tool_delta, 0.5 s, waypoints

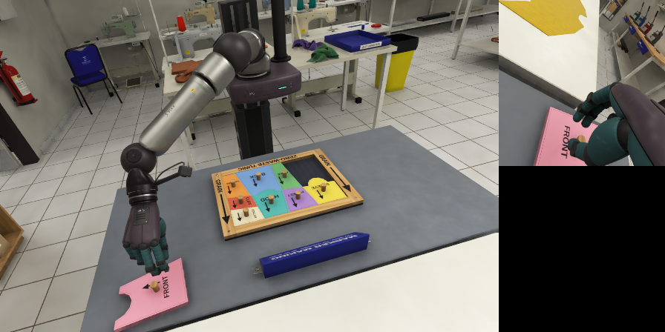R -257 507 369, 4 99 -16, 11 -16 -98, 23, tips 15 28 124, 23 66 125, 6 66 125, -10 41 66, -21 39 60. Base. Camera 1431, -7 59 81, 99 12 0

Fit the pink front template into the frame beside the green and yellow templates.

R464516524509491520501t500500500i500501500m500501500r500500499l500500500
